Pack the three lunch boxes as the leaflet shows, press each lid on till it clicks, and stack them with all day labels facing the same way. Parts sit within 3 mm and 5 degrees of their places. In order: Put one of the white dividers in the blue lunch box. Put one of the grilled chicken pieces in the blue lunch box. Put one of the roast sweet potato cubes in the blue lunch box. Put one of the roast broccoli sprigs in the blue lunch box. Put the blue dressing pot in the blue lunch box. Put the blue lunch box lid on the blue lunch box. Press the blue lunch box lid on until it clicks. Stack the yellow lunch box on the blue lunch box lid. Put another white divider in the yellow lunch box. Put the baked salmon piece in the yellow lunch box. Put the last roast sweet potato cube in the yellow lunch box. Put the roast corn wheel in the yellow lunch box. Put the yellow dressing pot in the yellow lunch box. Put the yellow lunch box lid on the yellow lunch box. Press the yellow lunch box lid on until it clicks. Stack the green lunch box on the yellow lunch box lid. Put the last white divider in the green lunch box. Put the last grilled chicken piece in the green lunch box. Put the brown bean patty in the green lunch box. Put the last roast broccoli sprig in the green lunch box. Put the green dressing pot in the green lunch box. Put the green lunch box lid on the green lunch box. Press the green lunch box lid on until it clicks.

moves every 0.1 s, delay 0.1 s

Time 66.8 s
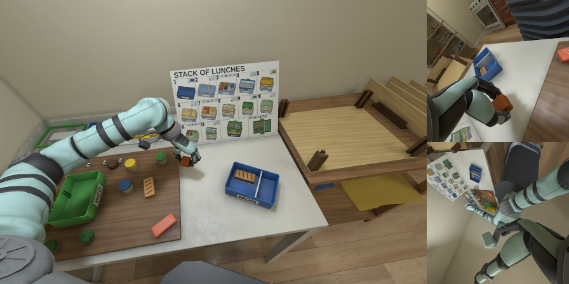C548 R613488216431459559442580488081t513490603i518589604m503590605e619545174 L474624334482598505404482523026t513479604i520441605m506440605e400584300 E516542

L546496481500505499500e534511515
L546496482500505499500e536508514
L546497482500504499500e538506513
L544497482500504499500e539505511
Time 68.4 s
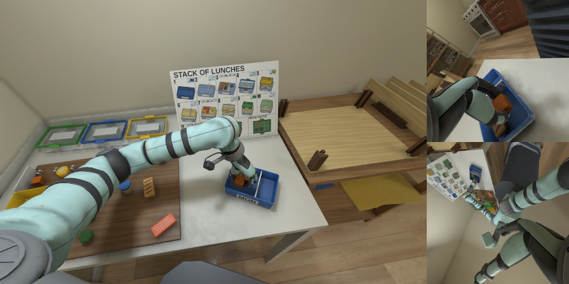C548 R613488216431459559441580488081t513490603i518589604m503590605e619545174 L515630318484598506407483534026t513479604i520441605m506440605e432593309 E516542

L499518499
L499513500
L499509499
L499507499t500492499i499505499m499504500
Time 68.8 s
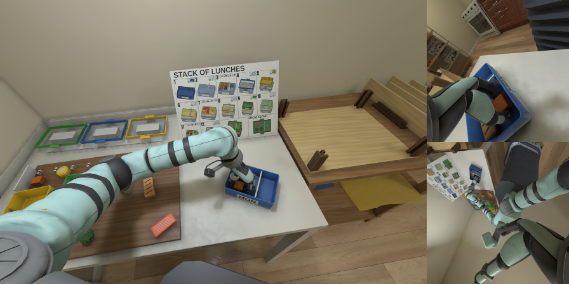C548 R613488216431459559442580488081t513490603i518589604m503590605e619545174 L515638318484598506407483534026t513479604i520441605m506440605e432598306 E516542

L499504499t500497500i500502500m500501500
Lt500501500i500499500m500499500
Lt500501500i500498500
Lt500502500i500498500m500498500
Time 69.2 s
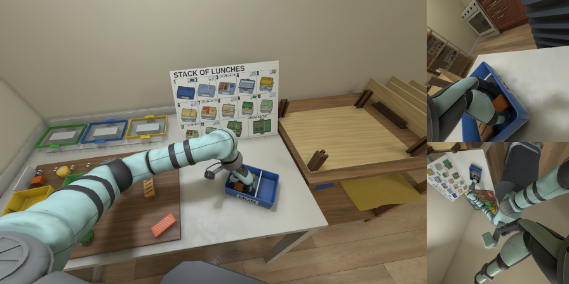C548 R613488216431459559442580488081t513490603i518589604m503590605e619545174 L515640317484599506407483534029t512481604i520440606m506439605e432599305 E516542

Li500498500m500498500
hold
Lt500501500m500500499
L499498500501500501500t500502500i500499500m500500499
L500497500503501507500m499500500
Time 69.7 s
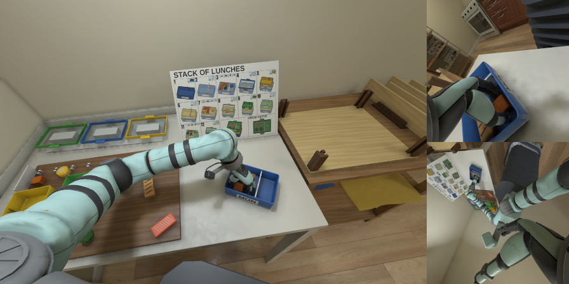C548 R613488216431459559442580488081t513490603i518589604m503590605e619545174 L515640317484598506407483534032t512482604i520438606m506437605e432599305 E516542

L501496499505503513500m500499501
L501495499506502516500
L500495499506501516500e524485511
L499495499506500516500t500501500
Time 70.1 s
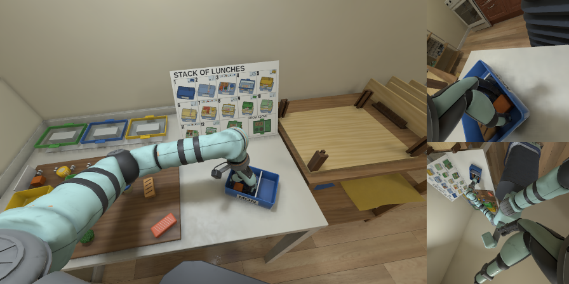C548 R613488216431459559442580488081t513490603i518589604m503590605e619545174 L515639318468594513413466534034t512483604i520437606m505437605e439594310 E516542

L498495499506500516500
L497496500506500516500
L498496500506500515500
L498497500504500509500
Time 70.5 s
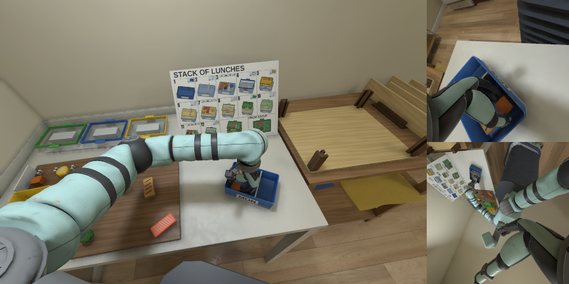C548 R613488216431459559442580488081t513490603i518589604m503590605e619545174 L514637318446582521424442530035t512484604i520437606m506437605e448587313 E516542

L497498500502500503500
hold
hold
L501498499
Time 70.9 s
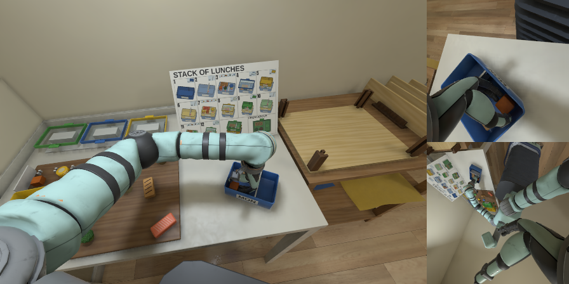C548 R613488216431459559441580488081t513490603i518589604m503590605e619545174 L513637318440576524429435528035t512484604i520437606m506437605e451584314 E516542

L503498498
hold
hold
L499498499
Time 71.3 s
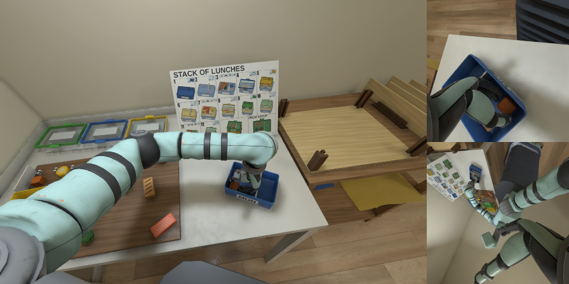C548 R613488216431459559441580488081t513490603i518589604m503590605e619545174 L514637318440576524429435528035t512484604i520437606m506437605e452584314 E516542

hold
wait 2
L499489500
L499478500
L498471499
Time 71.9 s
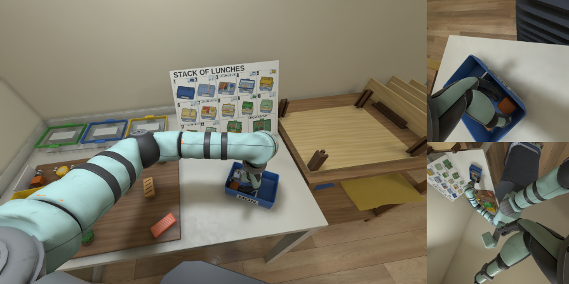C548 R613488216431459559441580488081t513490603i518589604m503590605e619545174 L514635318440576524429435528035t512484604i520437606m506437605e452583315 E516542

L498468499
L499465499e502479507
L499464500
L499469500
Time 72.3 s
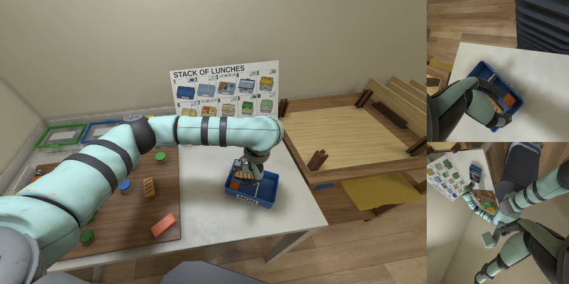C548 R613488216431459559442580488081t513490603i518589604m503590605e619545174 L514621318440576524429435528035t512484604i520437606m506437605e452573318 E516542

L499476499
L499486499
hold
hold
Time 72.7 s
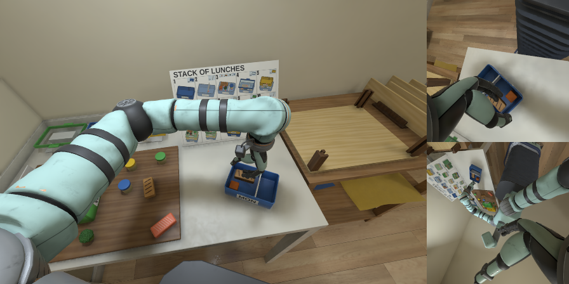C548 R613488216431459559442580488081t513490603i518589604m503590605e619545174 L514611318440576524429435528035t512484604i520437606m506437605e452566320 E516542

hold
B497501497
B486505488
B471511477
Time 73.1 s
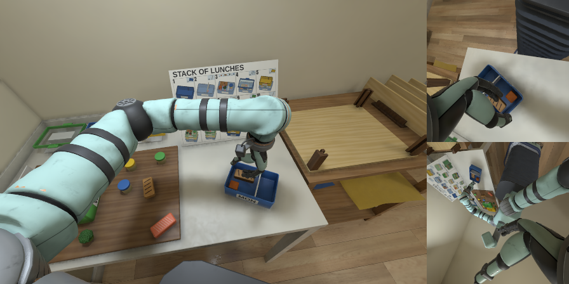C549 R613488216431459559441580487081t513490603i518589604m503590605e619545174 L514611317440576524429435528035t512484604i520437606m506437605e452565319 E516542

B459515467
B452518460
B449520458
B452518461
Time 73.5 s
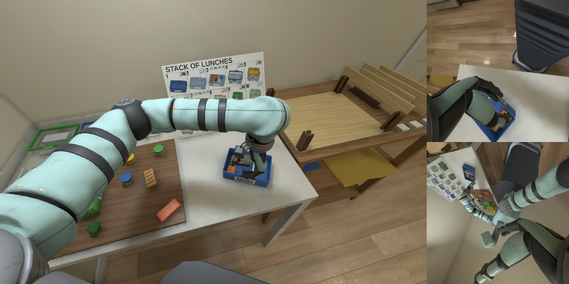C548 R612488214431458559442580488081t513490603i518589604m503590605e621545179 L514611317440576525429435527035t512484604i520437606m506437605e452565322 E516542

B461515468
B473510477
B487504489
hold
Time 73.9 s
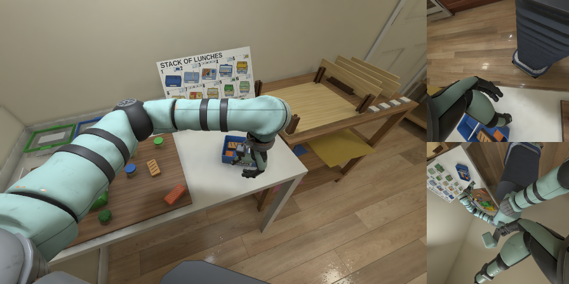C548 R613488216431459559442580488081t513490603i518589604m503590605e621545177 L515611319440576525429435527035t512484604i520437606m506437605e454566322 E516542

hold
hold
hold
hold
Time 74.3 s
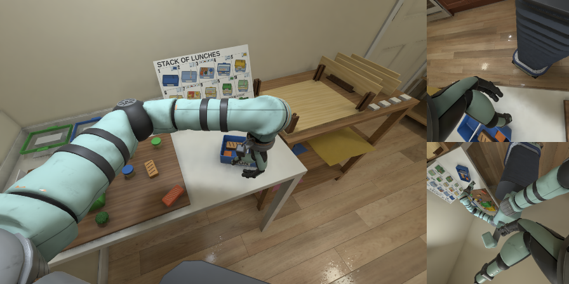C549 R613488216431459559441580487081t513490603i518589604m503590605e618545173 L514611318440576524429435528035t512484604i520437606m506437605e452566319 E516542

hold
hold
hold
hold
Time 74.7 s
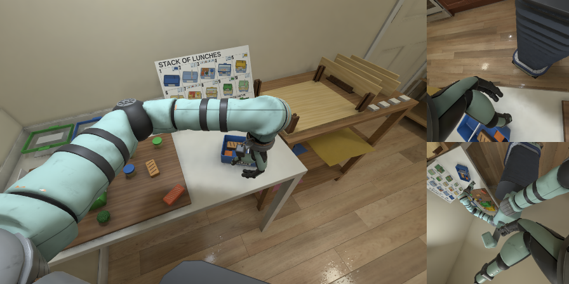C548 R613488216431459559442580488081t513490603i518589604m503590605e619545174 L514611318440576524429435528035t512484604i520437606m506437605e453566320 E516542

hold
Lt500502501i499497501m499503499
Lt500510501i497489501m499514491
Lt500519500i496482500m499524476
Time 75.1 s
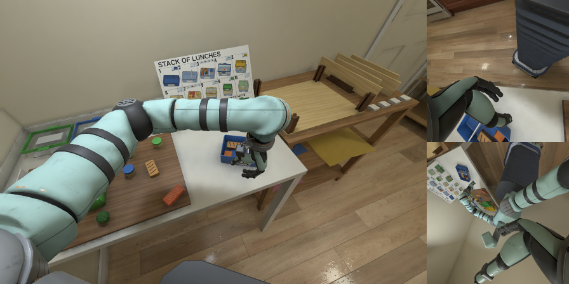C548 R613488215431459559442580488081t513490603i518589604m503590605e619545174 L514611318440576524429435528036t512485605i520435606m505438605e452566320 E516542

Lt501523499i496478498m500522466
Lt501518498i495484497m501513470
Lm501503482
Lm500502493
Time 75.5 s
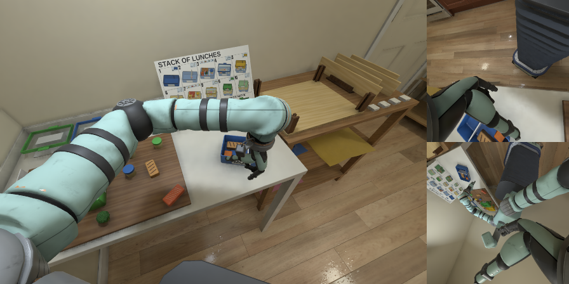C548 R613488216431459559441580488081t513490603i518589604m503590605e619545174 L514611318440576524429435528058t513508604i515412604m505463570e452566320 E516542

Lm500501495
L498498499t500499501i500502501
L491495497500501499500t500493501i500508501m500500497
L481491495499503497500t500489501i500512501
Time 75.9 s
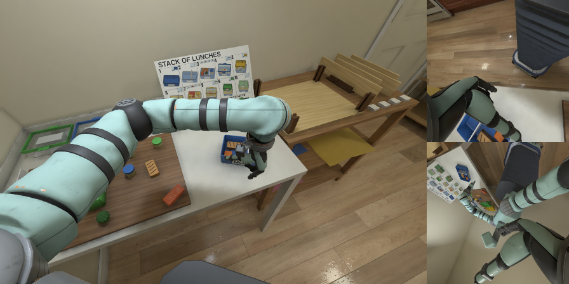C548 R613488216431459559441580488081t513490603i518589604m503590605e619545174 L514611318440576524429435528058t513510604i513414605m505464563e452566320 E516542

L467495492498505495500t500488501i500512500
L456502490497506494500t500491500i500510499
L450505488496506494500t500494499i500503499e445516492
L448506487496507494500t500497498i500504500e442517486
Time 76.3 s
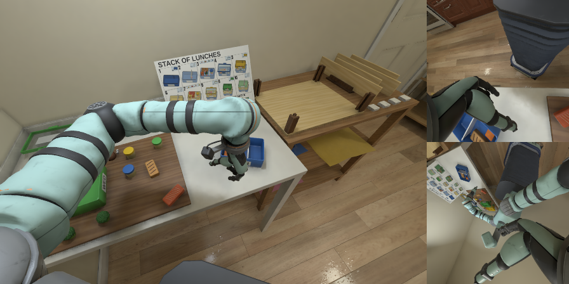C548 R613488215431459559442580488081t513490603i518589604m503590605e619545174 L499611314448581527427442535038t513496606i513429605m505464562e437567320 E516542

L447507487496507494500t500502499i500503500e441515479
L447507487496507495500t500498500i500508500m500500499
L447507487495507495500t500497500i500501500m500499500
L447507487495507495500t500495500i500502500
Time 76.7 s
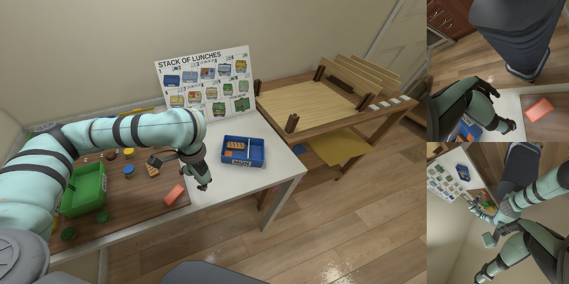C548 R613488216431459559442580488081t513490603i518589604m503590605e619545174 L477614309460587527426451546034t513495604i513434605m505464562e410574311 E516542

L447507487495507495500i500497500
L447507487495507495500e447491452
L447507488495507495500m500501500
L447508488495507495500
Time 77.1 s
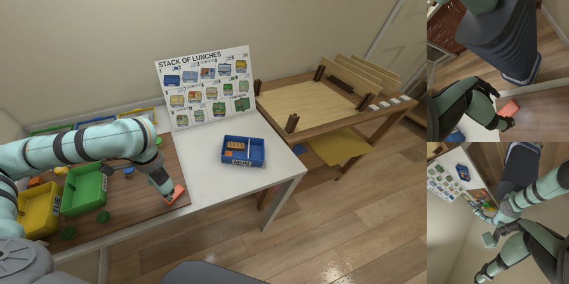C548 R613488216431459559442580488081t513490603i518589604m503590605e620545174 L455618304470592524428462557031t513491604i513432605m505463562e386571293 E516542

L447508488495507495500
L447507487495507495500e475458453
Re500500500 L448506488495508495500e484461458
L450507488495508496500e489478462
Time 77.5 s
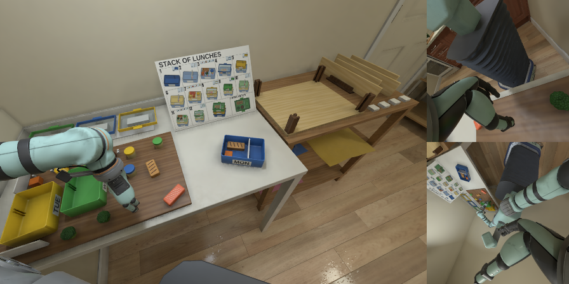C548 R613488216431459559442580488081t513490603i518589604m503590605e620545174 L433621299481596520432473568031t513491604i513431605m505464562e371556270 E516542

L455506489495506497500e491496466
L460505491496505498500
L470504493497504498500
L480502494497503499500
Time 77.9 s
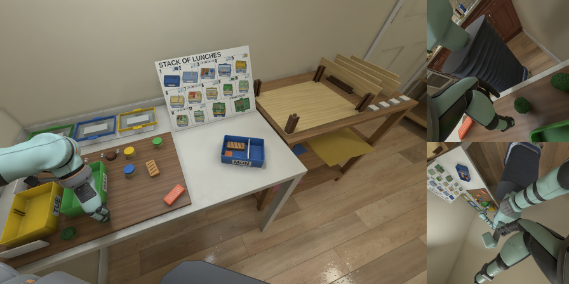C548 R613488216431459559442580488081t513490603i518589604m503590605e620545174 L415625295489598515437481575031t513491604i513431605m505464562e366552255 E516542

L489501497
hold
hold
hold
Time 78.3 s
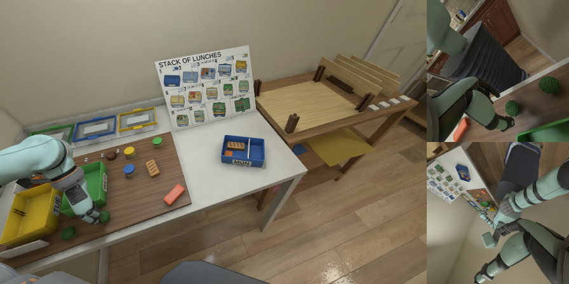C548 R613488216431459559442580488081t513490603i518589604m503590605e620545174 L411625294490599514438483577031t513491604i513431605m505464562e365554251 E516542

L499506500
L499514500
L499518500
L500517500
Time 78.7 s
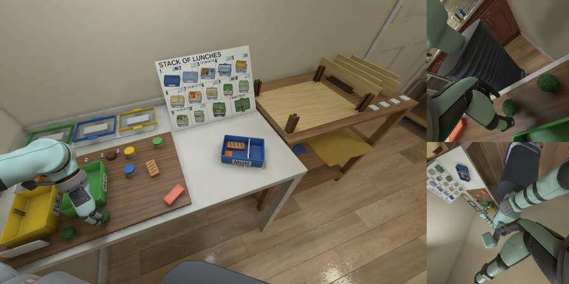C548 R613488216431459559442580488081t513490603i518589604m503590605e620545174 L411630294489599513438483577031t513491604i513431605m505464562e366555252 E516542

L500513499
L500509499
L500505499
hold
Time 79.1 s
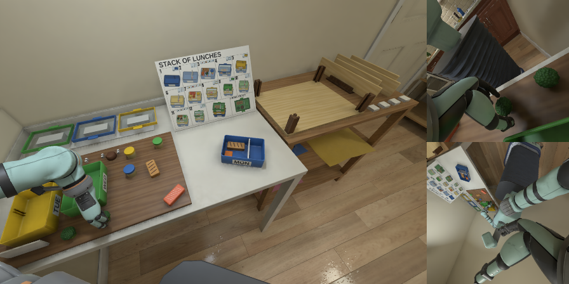C548 R613488216431459559442580488081t513490603i518589604m503590605e620545174 L411635294489599513438483577031t513491604i513431605m505464562e366559253 E516542

hold
L500498500t500497500i500503500
Lt500491500i500509500
Lt500498500i500503500
Lt500495500i500505500m500500499
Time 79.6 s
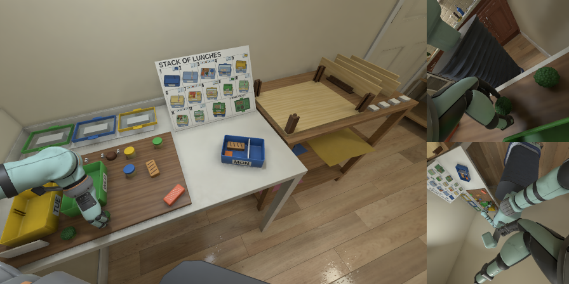C548 R613488216431459559442580488081t513490603i518589604m503590605e620545174 L411635294489599514438483577024t513487604i513436605m505464562e366559253 E516542

Lt499499500i499501500m500499500
Lt500496500i500504500
Lt500496500i500504500m500500501
Lt500495500i500504500
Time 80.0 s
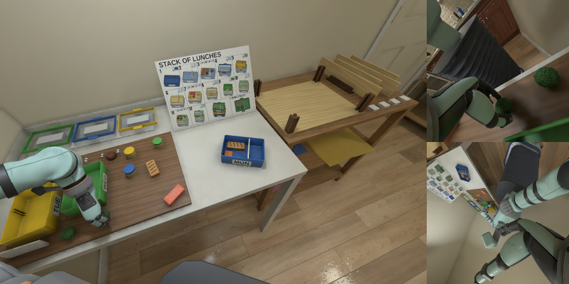C548 R613488216431459559442580488081t513490603i518589604m503590605e620545174 L411635294489599514438483577021t513485604i513438605m505463562e366559253 E516542

Lt500497500
Lt500493499i501507499m500500498
Lt501488497i502512497m500500497
hold
Lt501487497i501513497m500500497
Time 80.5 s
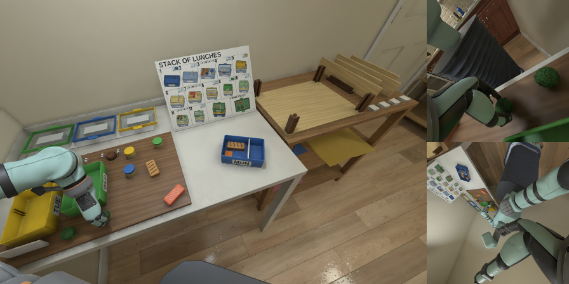C548 R613488216431459559442580488081t513490603i518589604m503590605e620545174 L411635294489599514438483577019t513483605i513440605m505464561e366559253 E516542

Lm500500497
hold
Lm500500497
hold
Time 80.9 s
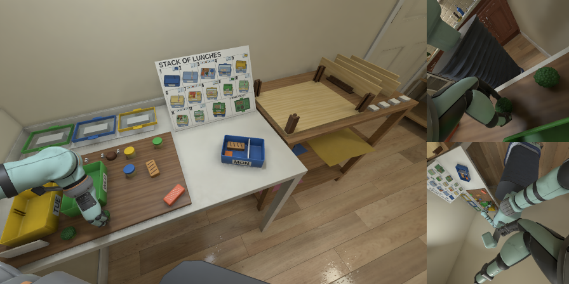C548 R613488216431459559442580488081t513490603i518589604m503590605e620545174 L411635294489599514438483577018t513483604i513440605m505464557e366559253 E516542

L500498500
L501489500500499500500m500500498
L503479501500497500500
L509479505500491500500
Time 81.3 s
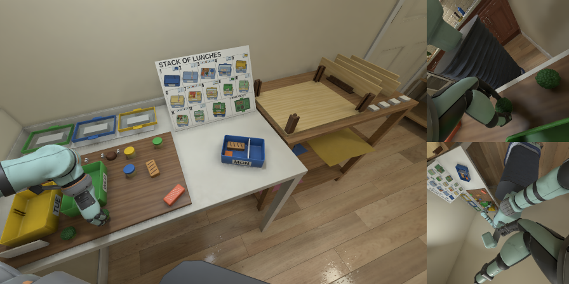C548 R613488216431459559442580488081t513490603i518589604m503590605e620545174 L411632294489598513437483576018t513483604i513440605m505463555e366558253 E516542

L516485509500485500500m500499498
L520491511500483500500
L522495513500482500500
L523497513500481500500
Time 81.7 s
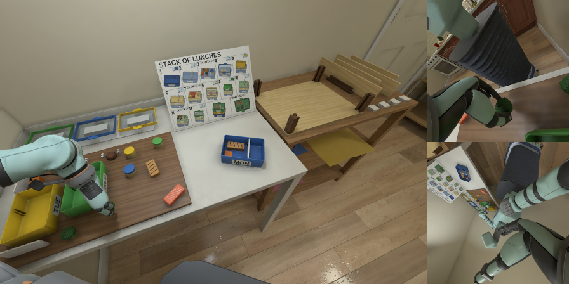C548 R613488216431459559442580488081t513490603i518589604m503590605e620545174 L418627298486598511422482561019t513483604i513440605m505463553e366554256 E516542

L524497513500481499500
L524497513501481499500
L524497513501481499500
L524497513500481499500
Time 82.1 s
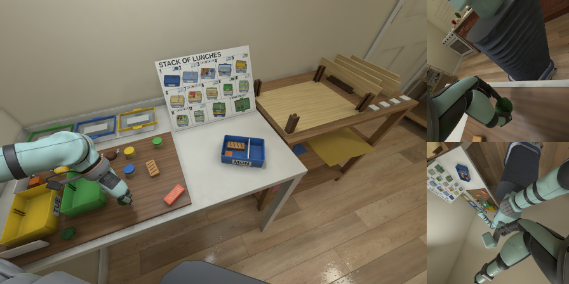C548 R613488216431459559442580488081t513490603i518589604m503590605e620545174 L429626303483598506408482536019t513483604i513440605m505462553e368554263 E516542

L524497513500481499500
L524497513501481499500
L523497513501481499500
L523497513500481500500
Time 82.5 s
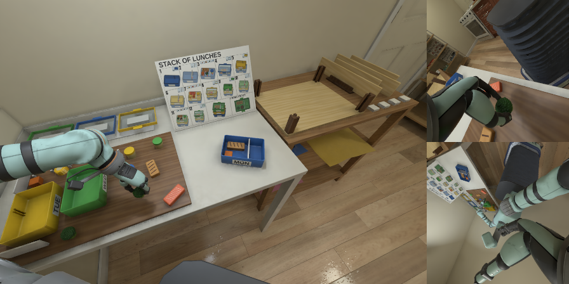C548 R613488216431459559442580488081t513490603i518589604m503590605e620545174 L439625309482598501402482508019t513483604i513440605m505462553e370557268 E516542

L524497513500481500500
L524497513501481499500
L524497513501482499500
L523497512501482499500
